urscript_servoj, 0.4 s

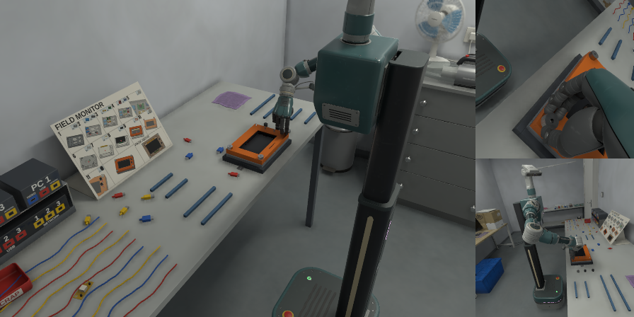R joints 42 73 -74 99 113 -60 -97, 358 -275 871, 0 0 -100, -25 97 0, 13, tips 16 34 124, 23 62 125, 6 63 125, -10 40 63, -21 39 57. Torso joints 802. Base. Camera -233 1048 1715, 44 -70 -57, -85 -52 -2
servoj([0.7275, 1.2828, -1.2854, 1.7295, 1.9771, -1.0486, -1.6921])
rq_move(220)
set_thumb([0.016, 0.034, 0.124])
set_index([0.023, 0.062, 0.125])
set_middle([0.006, 0.063, 0.125])
set_ring([-0.010, 0.040, 0.063])
set_little([-0.021, 0.039, 0.057])
set_torso([0.802])
set_base([0.000, 0.000, 0.0000])

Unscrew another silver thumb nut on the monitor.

servoj([0.8873, 1.0644, -1.3664, 1.6348, 1.7499, -1.5673, -2.2076])
rq_move(254)
set_thumb([0.016, 0.049, 0.118])
set_index([0.022, 0.054, 0.122])
set_middle([0.005, 0.054, 0.122])
set_ring([-0.010, 0.040, 0.059])
set_little([-0.021, 0.039, 0.054])
